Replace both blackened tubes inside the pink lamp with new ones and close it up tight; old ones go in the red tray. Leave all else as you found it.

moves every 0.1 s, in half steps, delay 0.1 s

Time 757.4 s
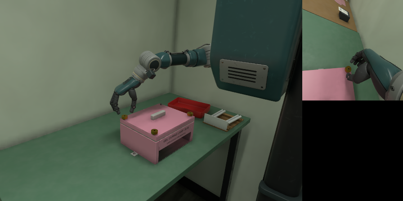C521 R475590453500600499403500478034t515522625i521571626m504571626r487572622l472574609e572540497

R499518496t500505500i500494500m500494500r500495500l500495500
Rt500505500i500494500m500494500r500495500l500495500
Rt500505500i500494500m500494500r500495500l500495500
Rt500505500i500499500m500494500r500495500l501495500
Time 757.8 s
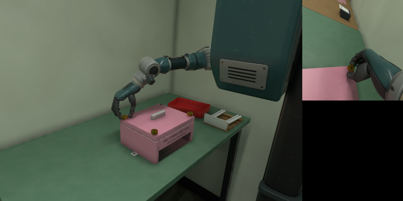C521 R475594453500600499403500478022t515527625i521565626m504564626r487566622l472568609e572541496

Rt500505500m500494500r500494500l501495500
Rt500506498i500494498m500498499r500493500l500492500
Rt501515495i499488497m500497497
Rt502518493i499486496m501495496
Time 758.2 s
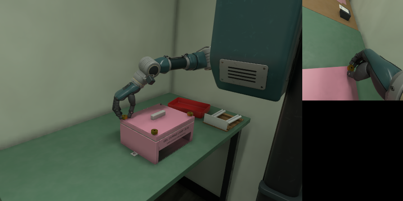C521 R475594453500600499403500478019t515529625i521564626m504562626r487558622l472560609e572541496

Ri499487496
R501500497500494500500t502518494i499487496m501494498r500499500e497484507
R501500497500468500500i499486496m500494498e491462516
R501498497500438500500t502519494
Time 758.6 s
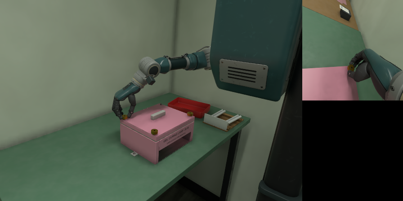C521 R475594453500600499404500473017t515531624i521564626m504562625r487556622l472558609e571537498

R502498499500424500500t502520493i499485495
R501498497501422502500t502523492i499483494m500493497
R501500497501420502500t502524491m501492497
R499500498500412500500
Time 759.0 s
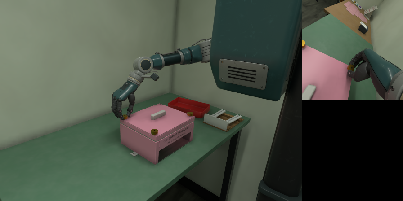C521 R475594453500600500432500426017t515531624i521564626m503561625r487556622l472558609e564533497

R499498498500406500500
R501498497498434501500
R501498497498472501500
R502498496501494502500
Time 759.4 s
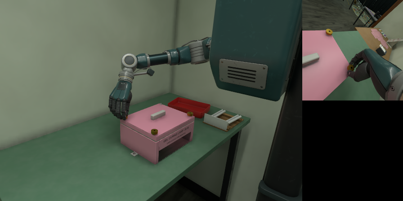C521 R475594453500600498480498402016t515531624i521563626m504561625r487556622l472558609e555534493

hold
hold
R498498497t502521493i500485495m500494497
R500498500502502499500t501509498i500494498m500497499
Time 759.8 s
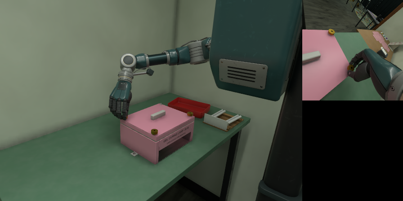C521 R475594453500600499481499402016t515531624i521563626m504561625r487556622l472558609e555534493

R513496508506514498500t500499500i499500500m500501500
R531494513509528499500i499501500m500501500r500501500l500501500
R558496497506534498500t500497500i500500499m500500499r500503500l500503500
R567498474503532498500t500496500i500500499m501496498r500504500l500504500e567490527
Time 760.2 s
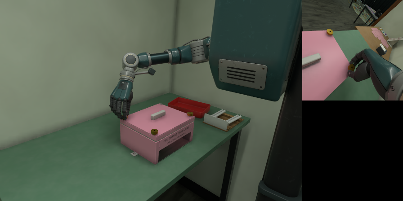C521 R478593454500600502468502405023t515530624i520566626m503571628r487556622l472558609e563533497

R516502460499520496500t500495500i500504500m501495497r501502499l500506500
R452506472t500492500i500508500m500505498r503507498l499514500
R424506523501502497500m500507500r501509498l500511500
R447504565502502499500r501510499l501509500
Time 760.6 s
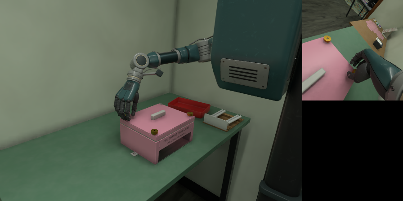C521 R477593450502600502456503410032t515523624i521571626m504570625r487568622l471569609e558533495

R511500545500514500500i500501500r500503500
R564498495500528500500e571494530
R579498452502534499500e572490529
R561500437502532499500i501491499e544494516
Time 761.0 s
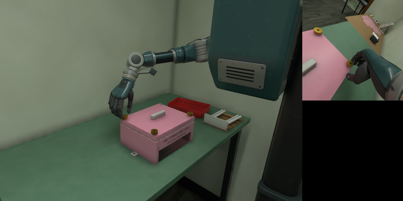C521 R479593455502600502444503417043t515521624i520578626m503580627r487573622l473575609e568532499

R495500453500520500500i501497499m501492498
R431504484i500499500
R426502538i500501500m500500499
R470502573499502498500m500501500
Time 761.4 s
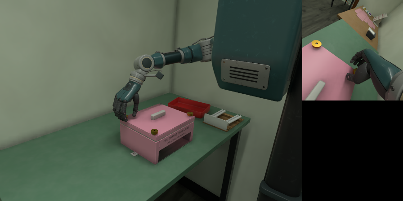C521 R477593449502600502434503425037t515520624i521572625m504572625r487573622l473575609e564532497

R526500543500516500500
R564498481501528502500
R565498435502532499500
R543500420501532497500i501491500
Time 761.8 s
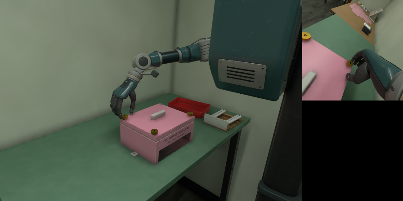C521 R479593455502600502424503435044t515520624i521579626m503580626r487573622l473575609e571532500

R483502453499520498500m501491499e470502491
R433506501499506498500i500499500m500497500
R443500555m500499500
R492500578500502500500
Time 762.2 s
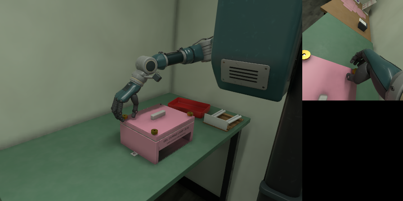C521 R476593448503600501417504444037t515520624i521572626m504572625r487573622l473575609e565532498

R536498536501516502500
R554500466500528500500
R545500417501532497500
R523502409501530497500i501490499m500499500
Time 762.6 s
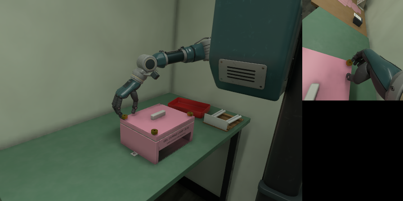C521 R479593454503600501410503457044t515520624i521580626m503579626r487573622l473575609e572533500

R475500456500520500500m501491498
R437502518i500499500m500498499
R460500570i500501500
R513502580500502500500m500501500
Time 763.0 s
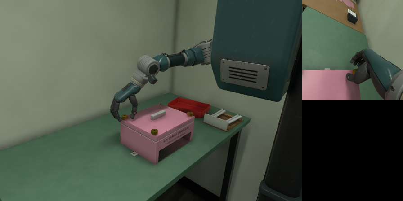C521 R473593450504600500405504468037t515520624i521572625m504572625r487573622l473575609e567534498

R544500526500512500500
R545498453500520500500e519510499
R528498409502514499500i501497500
R511500406i501488499
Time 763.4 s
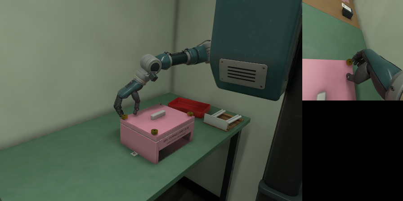C521 R479593456503600500403503476043t515520624i519583626m504573625r487573622l473575609e573534500

R476502461i501494500m502491499
R446504524i500499500
R465502545498500504500m500499500
R505504533497500509500i500501500
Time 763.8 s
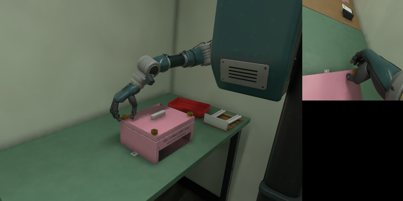C521 R475593448504600501403504478037t515520624i521572625m504572625r487573622l473575609e566536497

R519502514
R510500501m500501500
hold
hold
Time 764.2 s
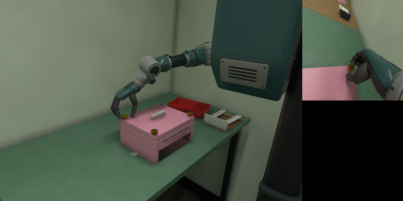C521 R476593453500600499403500478037t515520624i521573625m504572625r487573622l473575609e571536498

hold
hold
R517496493502500496500
R530494484502500492500
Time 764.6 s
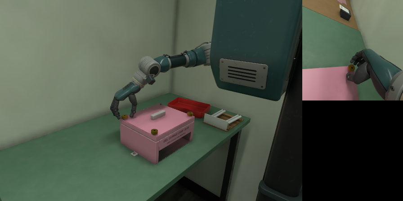C521 R475594453500600499403500477037t515520624i521573625m504573625r487573622l473575609e571536498

R529496457
R514498435501500497500m501496499e479510490
R474500469m501493499e462500490
R441502527m500498500
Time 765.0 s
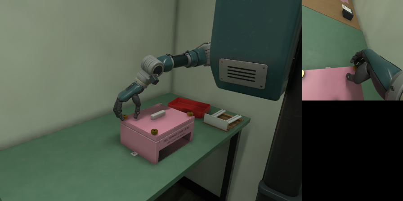C521 R480592446504600500403503478038t515520624i521573625m504575625r487577622l473575609e570537498

R470500573
R524502578
R547500526
R542498455
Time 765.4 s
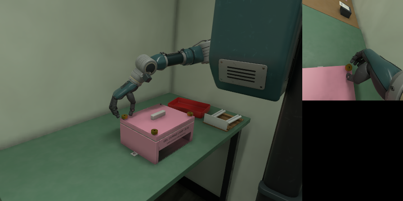C521 R475593457505600500403504478037t515520624i521573625m504573625r487573622l473575609e571534499

R523500412
R508500408i501487499
R474502457i500493499e458504487
R442504525i500499500e458486495
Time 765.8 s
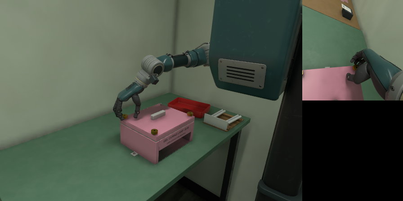C521 R479593444504600500403504478038t515520624i521572625m504574625r487575622l473575609e568537497

R468502574
R522502579
R547498524i500501500
R541498453
